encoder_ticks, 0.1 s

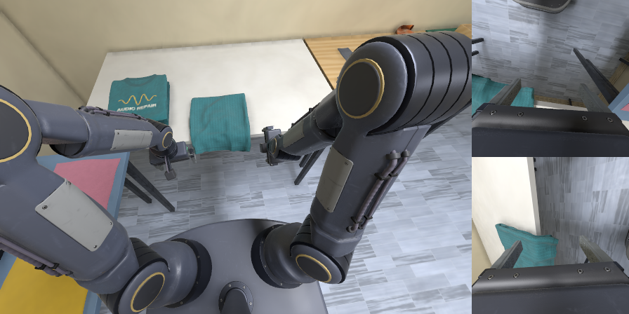R joints -40 29 -40 136 15 -15 -104, 436 -184 86, 59 0 -81, -80 -3 -59, 108. L joints -35 25 -26 124 -23 29 35, 396 156 93, 18 0 -98, -10 99 -2, 108. Torso joints 490. Base. Camera 40 -9 688, 51 -7 -86, -13 -99 0
1587,2379,1595,3596,2221,1882,859,108,1649,2330,1750,3455,1791,2382,2445,108,490,0,0,2048

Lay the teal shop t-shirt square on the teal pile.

1657,2398,1664,3604,2214,1800,873,108,1672,2347,1766,3452,1760,2349,2378,108,490,0,0,2048
